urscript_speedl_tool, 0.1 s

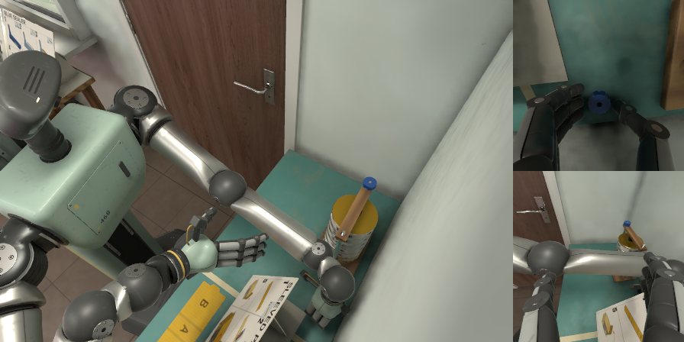R -89 631 297, 62 45 65, 76 -12 -64, 126, tips 0 -75 145, 23 74 147, 0 74 147, -23 74 147. L 138 964 201, 1 100 -1, 73 0 68, 43, tips 0 31 145, 23 -29 146, 0 -30 147, -23 -29 147. Base. Camera 988, -5 81 58, 100 6 0

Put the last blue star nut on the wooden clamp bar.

speedl(in_tool([0.000, 0.000, 0.000, 0.00, 0.00, 0.00]), a=5) # right
rq_move(0) # right
set_thumb([0.000, 0.000, 0.000]) # right
set_index([0.000, 0.000, 0.000]) # right
set_middle([0.000, 0.000, 0.000]) # right
set_ring([0.000, 0.000, 0.000]) # right
speedl(in_tool([0.002, -0.001, 0.007, 0.00, 0.00, 0.00]), a=5) # left
rq_move(186) # left
set_thumb([0.000, -0.013, 0.000]) # left
set_index([0.000, 0.016, 0.000]) # left
set_middle([0.000, 0.016, 0.000]) # left
set_ring([0.000, 0.018, 0.000]) # left
set_base([0.000, 0.000, 0.00])
